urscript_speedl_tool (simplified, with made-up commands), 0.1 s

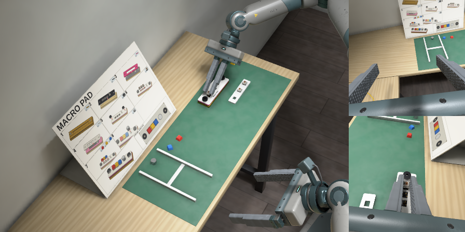R 66 1375 1276, -40 67 -63, -84 0 54, 14. L 131 1102 667, -72 58 37, 50 7 86, 128. Base. Camera 1423, -3 76 64, 100 4 0

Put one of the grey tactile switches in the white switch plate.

right: speedl(in_tool([-0.017, 0.000, 0.015, 0.00, 0.00, 0.00]), a=5)
right: rq_move(254)
left: speedl(in_tool([0.000, 0.000, 0.000, 0.00, 0.00, 0.00]), a=5)
left: rq_move(0)
set_base([0.000, 0.000, 0.00])
